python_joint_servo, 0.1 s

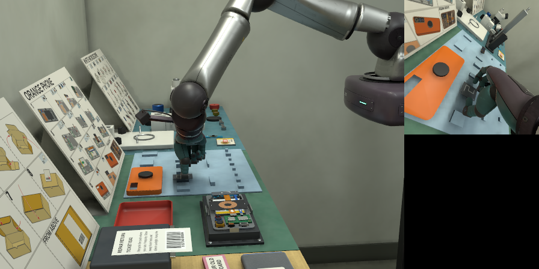R joints 6 71 40 79 104 -80 -30, 580 57 17, 0 1 -100, 0 -100 -1, 24, tips 17 20 107, 17 74 108, 6 43 74, -10 40 66, -21 39 59. Torso joints 720. Base. Camera 589 1148 406, -5 -97 -25, -100 6 -2
arm.servo_j([0.109, 1.237, 0.704, 1.371, 1.815, -1.403, -0.528])
arm.gripper.move(0.024)
arm.move_thumb(0.017, 0.020, 0.107)
arm.move_index(0.017, 0.074, 0.108)
arm.move_middle(0.006, 0.043, 0.074)
arm.move_ring(-0.010, 0.040, 0.066)
arm.move_little(-0.021, 0.039, 0.059)
torso.move(0.720)
base.move(0.000, 0.000, 0.000)

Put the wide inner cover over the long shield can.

arm.servo_j([0.105, 1.251, 0.698, 1.363, 1.809, -1.396, -0.525])
arm.move_index(0.017, 0.074, 0.107)
arm.move_middle(0.006, 0.044, 0.074)
arm.move_little(-0.021, 0.039, 0.060)
